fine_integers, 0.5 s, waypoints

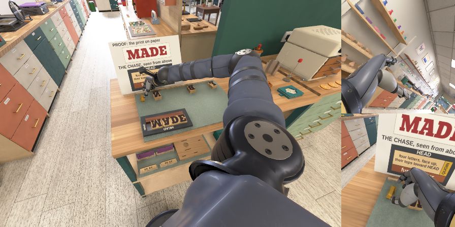R 622 -431 59, 30 37 -88, 80 -60 2, 28, tips 15 17 124, 15 76 125, 6 43 74, -10 40 66, -22 39 60. L 532 252 321, 90 -41 13, -35 -88 -33, 96, tips 15 12 123, 21 -106 124, 4 -106 125, -13 -107 122, -28 -104 102. Base. Head -49 47. Camera 102 -61 542, 45 -52 -73, -76 -65 0
62204,-43071,5930,-25520,-12905,-6718,2756,1505,1718,12395,1513,7620,12519,627,4329,7419,-985,4018,6620,-2169,3901,5964,53162,25207,32124,18795,-7567,23145,9600,1502,1195,12310,2112,-10564,12424,397,-10618,12530,-1257,-10691,12154,-2816,-10437,10222,0,0,0,-8581,8192

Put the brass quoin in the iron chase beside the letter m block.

62796,-42327,4918,-25604,-12796,-6747,2762,1518,1690,12396,1500,7585,12520,627,4341,7387,-1029,4013,6584,-2099,3889,5946,53186,25222,32099,18796,-7561,23142,9600,1502,1195,12310,2112,-10563,12425,397,-10616,12531,-1257,-10692,12153,-2816,-10436,10223,2,-5,-1,-8553,8192
